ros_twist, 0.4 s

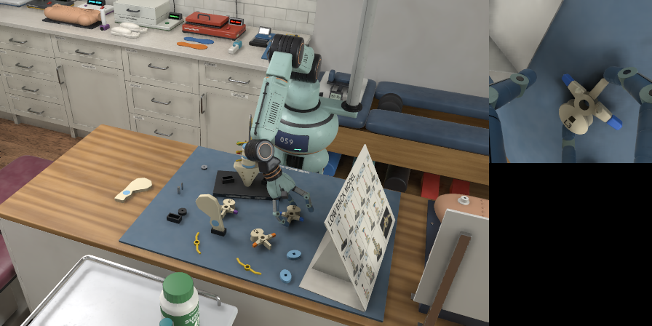R 580 140 47, 1 56 -83, -1 -83 -56, 91, tips 0 -53 147, 47 24 147, -49 25 147. Base. Camera 1755 341 1054, -78 -26 -57, -33 94 3

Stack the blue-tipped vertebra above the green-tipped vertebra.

twist: {linear: {x: -0.017, y: -0.003, z: 0.131}, angular: {x: -0.06, y: -0.18, z: 0.40}}
gripper: {position: 0.076}
thumb: {thumb_x: 0.000, thumb_y: 0.000, thumb_z: 0.000}
index: {index_x: 0.000, index_y: 0.000, index_z: 0.000}
middle: {middle_x: 0.000, middle_y: 0.000, middle_z: 0.000}
cmd_vel: {linear: {x: 0.000, y: 0.000}, angular: {z: 0.000}}
